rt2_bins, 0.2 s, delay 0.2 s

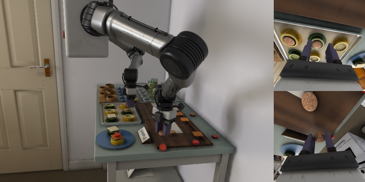R 308 -287 63, 0 0 -100, 50 -87 0, 32. L 240 55 65, 0 -1 -100, -10 -99 1, 43. Base. Camera -38 -1059 495, 26 92 -29, 96 -26 4

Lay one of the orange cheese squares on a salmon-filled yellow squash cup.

0 117 160 129 128 128 119 171 162 116 129 128 128 131 110 128 128 128
